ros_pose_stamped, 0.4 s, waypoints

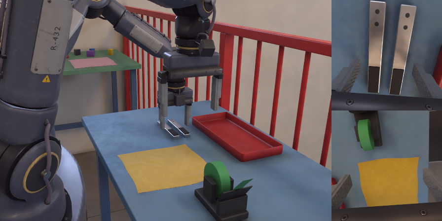R 413 -87 223, 0 0 -100, -100 0 0, 110. L 523 281 32, 0 0 -100, 100 4 0, 80. Base. Camera 117 -747 474, 32 89 -34, 94 -34 0
right_pose: {position: {x: 0.4129, y: -0.0865, z: 0.2232}, orientation: {x: 0.706, y: -0.708, z: -0.002, w: 0.001}}
right_gripper: {position: 0.1100}
left_pose: {position: {x: 0.5228, y: 0.2806, z: 0.0315}, orientation: {x: 0.693, y: 0.721, z: 0.000, w: 0.000}}
left_gripper: {position: 0.0805}
base: {forward: 0.0000, left: 0.0000, turn_left: 0.000}

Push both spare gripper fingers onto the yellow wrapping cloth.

right_pose: {position: {x: 0.4131, y: -0.0865, z: 0.2232}, orientation: {x: 0.706, y: -0.708, z: -0.002, w: 0.001}}
left_pose: {position: {x: 0.5229, y: 0.2808, z: 0.0173}, orientation: {x: 0.692, y: 0.721, z: 0.000, w: 0.001}}
